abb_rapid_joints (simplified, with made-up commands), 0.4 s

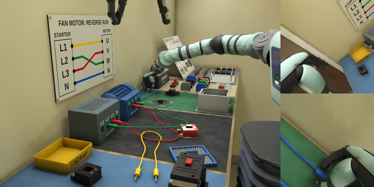R joints 60 80 -68 57 99 -43 30, 582 -604 17, 0 0 -100, 93 -38 0, 22, tips 13 22 104, 20 56 105, 5 57 105. L joints 134 95 -88 106 131 -100 71, 468 309 392, 0 0 -100, -100 0 0, 80, tips 13 6 104, 18 -86 105, 3 -86 105. Torso joints 221. Base. Camera 385 801 391, 16 -95 -27, -99 -17 -1
T_ROB_R: MoveAbsJ [60.5,79.7,-68.2,57.4,99.3,-43.2,30.4], v10, fine, tool0;
T_ROB_R: g_MoveTo 21.9;
T_ROB_R: Set_thumb [12.7,22.1,104.4];
T_ROB_R: Set_index [19.9,56.5,105.0];
T_ROB_R: Set_middle [5.4,56.8,105.1];
T_ROB_L: MoveAbsJ [134.2,94.6,-88.1,105.9,130.7,-100.5,71.2], v10, fine, tool0;
T_ROB_L: g_MoveTo 79.5;
T_ROB_L: Set_thumb [12.7,6.4,104.5];
T_ROB_L: Set_index [17.8,-85.6,105.4];
T_ROB_L: Set_middle [3.5,-85.9,105.3];
Set_torso [220.6];
Set_base [0.0,0.0,0.0];

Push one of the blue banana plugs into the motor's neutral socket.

T_ROB_R: MoveAbsJ [59.9,79.1,-68.2,56.8,99.0,-42.4,30.2], v20, fine, tool0;
T_ROB_R: g_MoveTo 19.1;
T_ROB_R: Set_thumb [13.1,24.3,104.3];
T_ROB_R: Set_index [19.9,54.5,105.0];
T_ROB_R: Set_middle [5.4,54.8,105.1];
T_ROB_L: MoveAbsJ [134.2,94.5,-88.1,105.8,130.7,-100.5,71.3], v10, fine, tool0;
T_ROB_L: Set_thumb [12.8,6.8,104.7];
T_ROB_L: Set_index [17.8,-85.8,105.6];
T_ROB_L: Set_middle [3.4,-85.9,105.2];
Set_base [0.0,-0.1,0.0];
